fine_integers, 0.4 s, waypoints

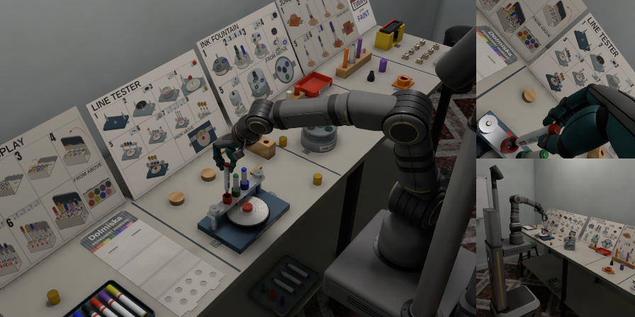R 490 165 1036, -2 -3 -100, 100 1 -2, 10, tips 13 27 105, 20 49 105, 5 50 105. Base. Camera -228 975 1920, 50 -60 -62, -77 -64 -1
49005,16502,103608,22137,22263,-533,998,1275,2706,10460,1984,4905,10543,518,5022,10504,0,0,0

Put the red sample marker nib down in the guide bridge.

49080,16591,101187,22283,22366,-619,0,1299,2968,10433,1942,4720,10483,515,4907,10453,-3,66,0
